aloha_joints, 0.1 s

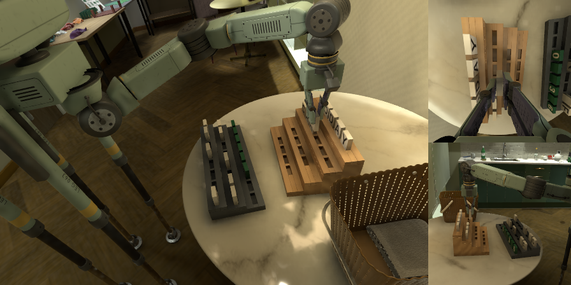R joints -31 104 86 72 77 98 51, 826 -66 937, -1 0 -100, -100 7 1, 11. Torso joints 618. Base. Camera 596 -577 1346, -9 75 -65, 98 -6 -19
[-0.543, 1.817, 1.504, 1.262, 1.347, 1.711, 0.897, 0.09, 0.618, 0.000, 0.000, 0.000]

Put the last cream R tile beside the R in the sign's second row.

[-0.525, 1.774, 1.539, 1.251, 1.388, 1.661, 0.903, 0.00, 0.618, 0.000, 0.000, 0.000]
